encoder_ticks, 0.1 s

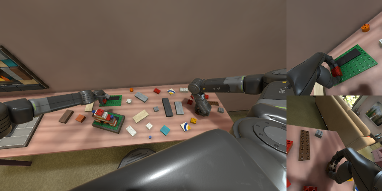R joints 69 74 -111 96 -102 87 2, 233 -504 24, 0 0 -100, -90 -43 0, 26, tips 15 25 124, 24 66 125, 6 67 125, -10 43 56, -22 42 51. L joints 79 26 -120 80 38 -35 78, 549 108 27, 1 0 -100, -96 26 -1, 26, tips 15 -24 124, 24 -65 125, 6 -66 124, -10 -42 56, -22 -42 51. Torso joints 381. Base. Head -20 54. Camera 58 -27 663, 55 -20 -81, -34 -94 0
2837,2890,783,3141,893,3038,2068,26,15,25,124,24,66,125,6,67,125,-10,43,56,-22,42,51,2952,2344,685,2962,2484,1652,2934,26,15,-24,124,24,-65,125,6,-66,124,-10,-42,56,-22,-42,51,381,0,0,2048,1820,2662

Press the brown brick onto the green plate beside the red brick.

2842,2893,785,3146,894,3046,2068,11,16,45,118,23,55,122,6,58,122,-11,42,56,-22,42,51,2946,2341,683,2957,2484,1654,2933,12,16,-40,120,23,-57,123,6,-60,122,-11,-43,56,-21,-41,51,380,0,0,2048,1820,2662
